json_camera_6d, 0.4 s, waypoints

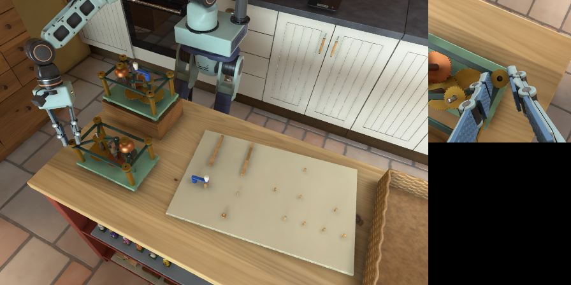R -468 -14 959, 6 86 51, -97 16 -15, 27. Base. Camera 1703, 1 -63 -77
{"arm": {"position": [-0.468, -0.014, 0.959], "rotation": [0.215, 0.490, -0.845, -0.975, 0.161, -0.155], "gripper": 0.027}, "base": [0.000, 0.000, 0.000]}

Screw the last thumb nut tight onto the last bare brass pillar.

{"arm": {"position": [-0.464, -0.013, 0.958], "rotation": [-0.549, 0.371, -0.749, -0.810, -0.459, 0.366], "gripper": 0.015}, "base": [0.000, 0.000, 0.000]}
